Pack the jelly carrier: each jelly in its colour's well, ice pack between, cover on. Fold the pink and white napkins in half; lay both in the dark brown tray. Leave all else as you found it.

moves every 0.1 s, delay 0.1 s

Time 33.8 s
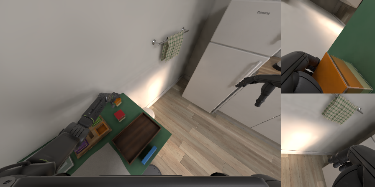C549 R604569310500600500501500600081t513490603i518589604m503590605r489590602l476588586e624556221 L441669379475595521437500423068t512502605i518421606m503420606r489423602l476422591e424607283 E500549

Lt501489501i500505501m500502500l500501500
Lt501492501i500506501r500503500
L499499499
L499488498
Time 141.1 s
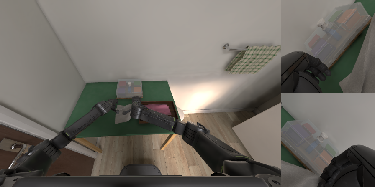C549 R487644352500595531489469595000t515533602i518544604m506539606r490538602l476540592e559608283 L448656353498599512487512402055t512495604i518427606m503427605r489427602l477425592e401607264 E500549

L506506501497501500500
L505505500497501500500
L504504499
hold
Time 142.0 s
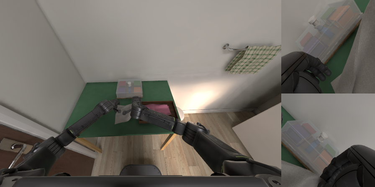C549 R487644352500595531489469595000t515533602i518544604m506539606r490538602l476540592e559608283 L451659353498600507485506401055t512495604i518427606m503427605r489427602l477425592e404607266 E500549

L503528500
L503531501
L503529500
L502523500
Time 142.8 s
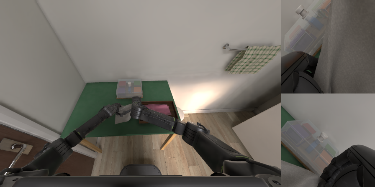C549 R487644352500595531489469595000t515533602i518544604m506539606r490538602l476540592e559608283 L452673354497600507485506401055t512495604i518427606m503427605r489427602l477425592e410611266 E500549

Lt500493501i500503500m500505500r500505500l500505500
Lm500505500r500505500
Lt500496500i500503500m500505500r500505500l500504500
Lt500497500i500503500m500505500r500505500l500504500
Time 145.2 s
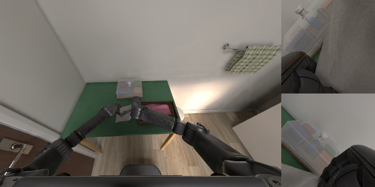C549 R487644352500595531489469595000t515533602i518544604m506539606r490538602l476540592e559608283 L452673354497600507485506401000t512468606i519457606m503458607r489461603l476460592e410611266 E500549

Lt503470488i498516493m501509496
hold
Lm502509495
Lt504471488m502510495
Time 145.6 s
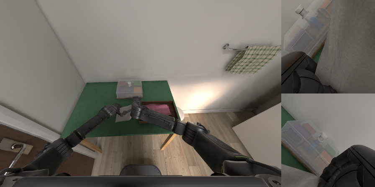C549 R487644352500595531489469595000t515533602i518544604m506539606r490538602l476540592e559608283 L452673354497600507485506401000t511466606i518457606m502458607r489462602l476460592e410611266 E500549

Li498517492
hold
hold
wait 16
R501498499 L498494499502500500500
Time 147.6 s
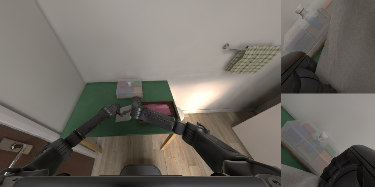C549 R487644352500595531489469595000t515533602i518544604m506539606r490538602l476540592e559608283 L452673354497600507485506401000t512465606i519456606m501458607r489462602l476460592e410611266 E500549

R502496499 L496488498503499500500
R503494499501500500500 L492480497506499499500
R504493500502500500500 L490473497507499499500e482494490
R504491500503500500500 L488465496509498499500e479492488
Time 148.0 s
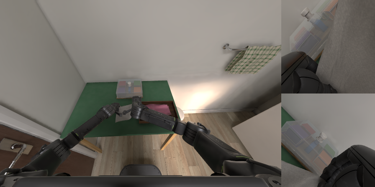C549 R488643352500595531489469595000t515533602i518544604m506539606r490538602l476540592e559608283 L450669353498599511486510401000t512465606i519456606m501458607r489462602l476460592e408611265 E500549

R504490500503500501500 L488458496510498499500
R505489500503499501500 L489454495511498499500
R506489500 L491453495512498499500
R506489501503499500500 L494453496511498499500
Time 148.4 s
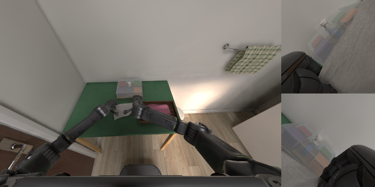C549 R489640352499594534489466593000t515533602i518544604m506539606r490538602l476540592e561608283 L446656353499598522489521403000t511465606i519456606m501458607r489462602l476460592e401608261 E500549

R505490501 L496455496511498499500
R504491500502500500500 L498459496509498499500
R504492500502500501500 L500466496508498499500
R503494500 L501473497507498499500
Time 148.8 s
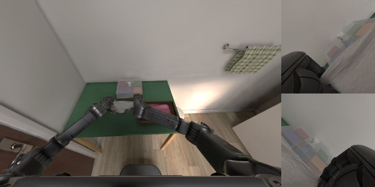C549 R490637353499593536489464593000t515533602i518544604m506539606r490538602l476540592e563607284 L445642352499595533491532406000t511465606i519456606m501458607r489462602l476460592e396606257 E500549

R503496500 L502480498
R502497499501500500500 L501487499503499500500
L501493499
R501499499 L501497499501500500500
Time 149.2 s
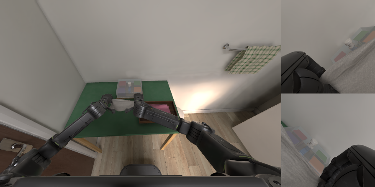C549 R491636353499593537489463592000t515533602i518544604m506539606r490538602l476540592e564607284 L445636352499593537493537407000t511465606i519456606m501458607r489462602l476460592e395606256 E500549

hold
hold
hold
hold
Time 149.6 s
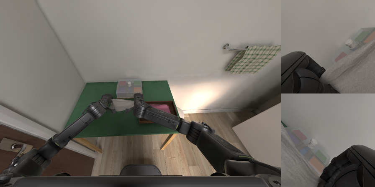C549 R491636353499593538489462592000t515533602i518544604m506539606r490538602l476540592e564607283 L445636352499593538493538408000t511465606i519456606m501458607r489462602l476460592e395606255 E500549

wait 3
R513499502 L512499502
R526499506 L525499505e517509513
R542498510501500500500 L541498509501500500500e529514520
R552498512 L551497511
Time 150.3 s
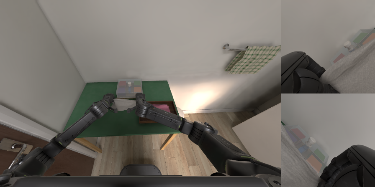C549 R495636354499593538489462592000t515533602i518544604m506539606r490538602l476540592e567607283 L450636353499593538493538408000t511465606i519456606m501458607r489462602l476460592e398607257 E500549

R553498512e541488493 L552497511502500500500
R547498511502500500500e536488494 L547497510
R537498508 L537497507
R527499506501500500500 L527498505
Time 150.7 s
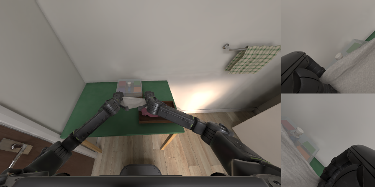C549 R510635358499592539489461591000t515533602i518544604m506539606r490538602l476540592e578604281 L465635357499592539493539408000t512465606i519456606m501458607r489462602l476460592e409612263 E500549

R516499503 L516498503
hold
hold
R501499499
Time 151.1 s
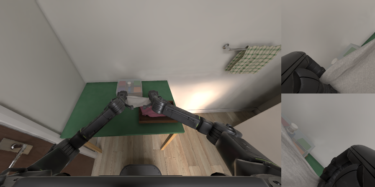C549 R516635359499592539489461591000t515533602i518544604m506539606r490538602l476540592e583602279 L470635358499592540493539408000t511465606i519456606m501458607r489462602l476460592e415614266 E500549

hold
hold
hold
hold
L499500498
hold
hold
L499499499
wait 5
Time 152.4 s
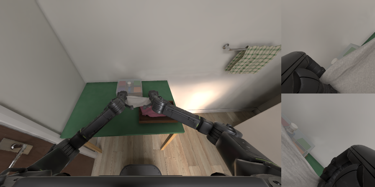C549 R516635359499592539489461591000t515533602i518544604m506539606r490538602l476540592e584602279 L470635358499592540493539408000t512465606i519456606m501458607r489462602l476460592e415614266 E500549

R513499502 L512499502
R526500505 L526499506
R544500510 L543499510
R556500513e533482490 L555499513e546502523
R563499514e536478488 L563498515e552499525
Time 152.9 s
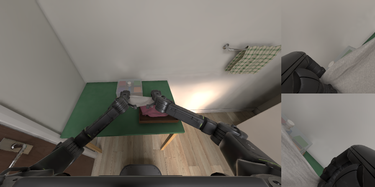C549 R523635361499592539489461591000t515533602i518544604m506539606r490538602l476540592e588600278 L477635360499592539493539408000t512465606i519456606m501458607r489462602l476460592e421615269 E500549

R566499515e534477488 L565499515e555495525
R565504515e529480488 L565503515
R560511514e522485489 L560510514
R544527508e509498491 L544526508500501499500
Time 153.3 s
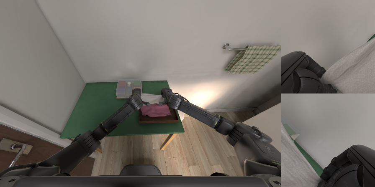C549 R543636366498592539489461591000t515533602i518544604m506539606r490538602l476540592e599593273 L496636365499592539493539408000t512465606i519456606m501458607r489462602l476460592e438614276 E500549

R526542500499501500500 L526540501499501499500
R511547488497500499500 L511546488497501499500
R503543478495500499500 L503544478495500500500
R500538470494500499500 L501539470494500500500
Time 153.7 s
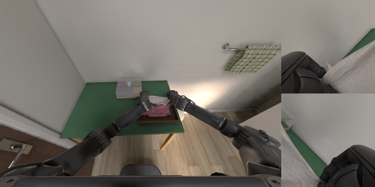C549 R554647367498592538489462592000t515533602i518544604m506539606r490538602l476540592e600594270 L508646366499592538493538408000t512465606i519456606m501458607r489462602l476460592e448614277 E500549

R501535467493500499500 L501536467494500500500
R501534466493500499500 L501534466493500500500
R501533466493500499500 L500534466493500500500
R500531467494500499500 L499532467494500500500
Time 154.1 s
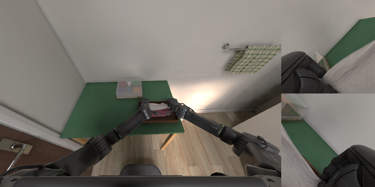C549 R555659357499595532489469594000t515533602i518544604m506539606r490538602l476540592e600598265 L509659357499595532492532405000t511465606i519456606m501458607r489462602l476460592e449618271 E500549

R500528469495500499500 L499529469495500500500e497507485
R499523473 L500523473
R500517479 L500517479t504473488m503509495
R499510486t499508497i499498499m498499498r499505500l498506501 L499510486t503482493i498510496m502504497r499495500l499496500
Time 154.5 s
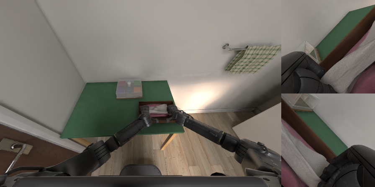C549 R555669347500597526488474596000t515533602i518544604m506539606r490538602l476540592e600601260 L509669347499596526493526404000t512465606i519456606m501458607r489462602l476460592e448621266 E500549

Rt498496501i500507501m498510500r499512500l499512501 Lt501501498i499494500m501492499r499484502l499488501
Rt497488502i500513502m498518500r499518500l499520500 Lt501514499i499487500m501487500r499483501l500481500
R499500499t498486503i500514502m499516500r500513500l501517500 Lt501517499i499484500m501485499r500485500l500485500
Rt499489502i500509501m499512500r501509500l501510499 Li499488499m501488499r501493499l501492499
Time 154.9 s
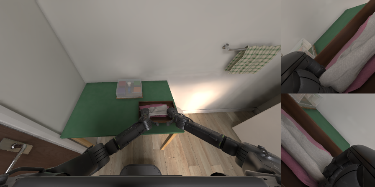C549 R555672344500597525488475596006t514530603i518550604m504547606r489548602l475550593e600602258 L509671343499597526493526404002t512466604i518452606m502452606r488449604l475450593e448621264 E500549

Rr501505500l502504499 Lt500507500i499495499m501495499r501496499l501495499
Rt500499500 Lr501498499
Li500501500
hold
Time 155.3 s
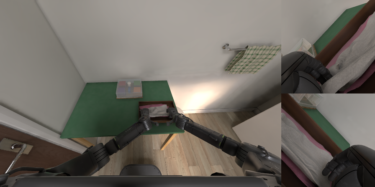C549 R555672344500597525488475596026t513520605i518559605m503559606r490558602l477561592e600602258 L509671343499597526492525404027t513480605i517441605m504441605r489442602l477440592e448621264 E500549

hold
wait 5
R498499499
R497499499
Re500498503
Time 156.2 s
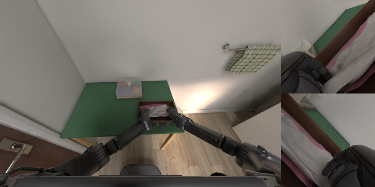C549 R555672344500597525488475596026t513520605i518559605m503559606r490559602l477561592e600602258 L509671343499597526492525404026t513480605i518442605m504441605r490441602l477439592e448621264 E500549

hold
hold
hold
hold
R499490497 L499494495
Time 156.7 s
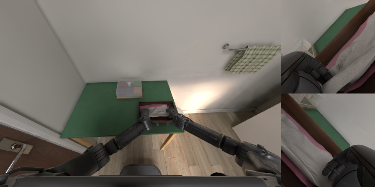C549 R554672344500597525488475596026t513520605i518559605m503559606r490559602l477561592e600601259 L509671343499597526492525404026t513480605i518442605m504441605r490441602l477439592e448621264 E500549

R499480495 L500488490
R500469494 L500481484
R501462492 L499477480
R503454487 L496472478
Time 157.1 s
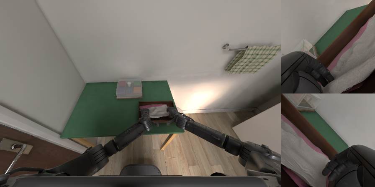C549 R554667343500597525488475596026t513520605i518559605m503559606r490559602l477561592e603599258 L509668341499597526493525404026t513480605i518442605m504441605r490441602l477439592e447622262 E500549

R505449482 L490468477
R507447478 L476464481
R509449476e526464489 L460462486e461500492
R508455477 L448462490e452497494
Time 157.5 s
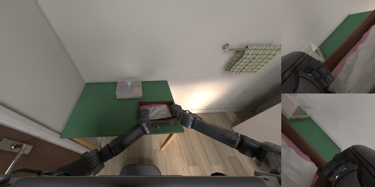C549 R556652339500597526489475596026t513520605i518559605m503559606r490559602l477561592e610591255 L506659334499597526492526404026t513480605i518442605m504441605r490441602l477439592e441624258 E500549

R508461480 L441463493
R506470484 L440464494
R504478488 L441465495
R503487492 L446468496
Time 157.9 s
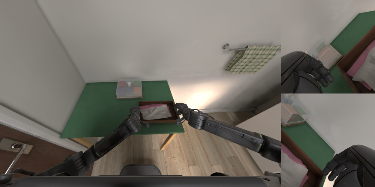C549 R559638332500597525488475596026t513520605i518559605m503559606r490559602l477561592e617580252 L489647332499597526492525404026t513480605i518442605m504441605r490441602l477439592e426622255 E500549

L453472496
R500497498 L463478497
L473483497e476489499
L483490498
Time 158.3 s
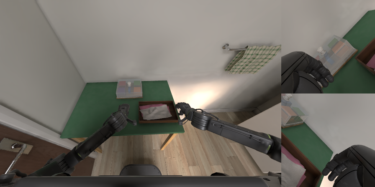C549 R560635330500597525488475596026t513520605i518559605m503559606r490559602l477561592e619577251 L474637331499597526492525404026t513480605i518442605m504441605r490441602l477439592e412618253 E500549

hold
hold
hold
L500499499
